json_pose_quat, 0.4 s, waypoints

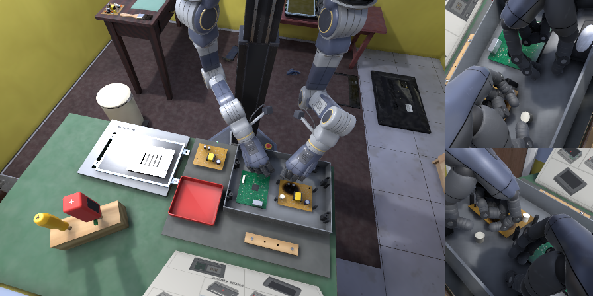R 401 53 869, 4 46 -89, 95 27 18, 15, tips 15 32 124, 24 62 125, 6 62 125, -10 40 66, -22 39 60. L 412 131 874, -7 7 -100, -72 69 10, 11, tips 18 -29 107, 18 -66 108, 7 -44 74, -10 -40 65, -22 -39 58. Base. Camera 760 -86 1576, -52 -3 -86, -8 100 1
{"right": {"position": [0.401, 0.053, 0.869], "rotation": [0.123, -0.569, -0.787, -0.204], "gripper": 0.015, "thumb": [0.015, 0.032, 0.124], "index": [0.024, 0.062, 0.125], "middle": [0.006, 0.062, 0.125], "ring": [-0.010, 0.040, 0.066], "little": [-0.022, 0.039, 0.060]}, "left": {"position": [0.412, 0.131, 0.874], "rotation": [0.021, 0.390, -0.919, -0.045], "gripper": 0.011, "thumb": [0.018, -0.029, 0.107], "index": [0.018, -0.066, 0.108], "middle": [0.007, -0.044, 0.074], "ring": [-0.010, -0.040, 0.065], "little": [-0.022, -0.039, 0.058]}, "base": [0.000, 0.000, 0.000]}

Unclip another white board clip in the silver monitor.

{"right": {"position": [0.401, 0.053, 0.860], "rotation": [0.122, -0.569, -0.788, -0.199], "gripper": 0.029, "thumb": [0.005, 0.018, 0.125], "index": [0.024, 0.062, 0.126], "middle": [0.006, 0.062, 0.126], "little": [-0.021, 0.039, 0.060]}, "left": {"position": [0.447, 0.119, 0.897], "rotation": [0.014, 0.495, -0.869, -0.029], "thumb": [0.017, -0.029, 0.107], "index": [0.018, -0.065, 0.108], "little": [-0.021, -0.039, 0.059]}}
